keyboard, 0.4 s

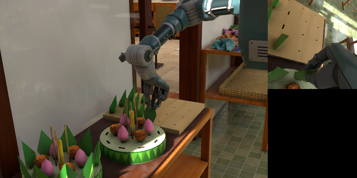R 47 471 1125, -14 99 -10, 72 17 67, 4, tips 15 36 125, 24 53 126, 6 56 125, -10 41 61, -22 41 55. Base. Camera 601, -1 34 94, 100 4 0

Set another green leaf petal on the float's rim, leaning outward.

> f17 x4
